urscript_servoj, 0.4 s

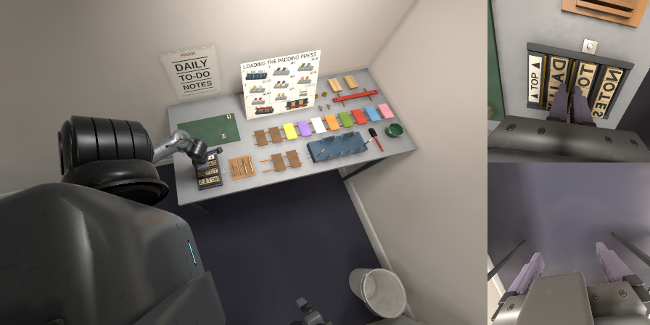R joints -23 13 -13 121 53 -99 -36, 275 -281 956, 0 0 -100, 0 -100 0, 94. L joints -40 16 27 103 -58 -56 -150, 140 422 845, 0 0 -100, -18 -98 0, 12. Torso joints 632. Base. Head 66 69. Camera 183 51 1739, 15 33 -93, 91 -41 0
servoj([-0.3977, 0.2353, -0.2232, 2.1067, 0.9325, -1.7264, -0.6279]) # right
rq_move(0) # right
servoj([-0.6956, 0.2726, 0.4633, 1.7990, -1.0060, -0.9799, -2.6244]) # left
rq_move(223) # left
set_torso([0.632])
set_base([0.000, 0.000, 0.0000])
set_head([1.1504, 1.1992])

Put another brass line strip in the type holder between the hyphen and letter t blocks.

servoj([-0.3972, 0.2348, -0.2220, 2.1059, 0.9323, -1.7263, -0.6291]) # right
servoj([-0.6353, 0.2248, 0.5027, 1.8137, -1.0904, -1.0482, -2.4668]) # left
rq_move(190) # left
set_base([0.000, 0.000, -0.0002])
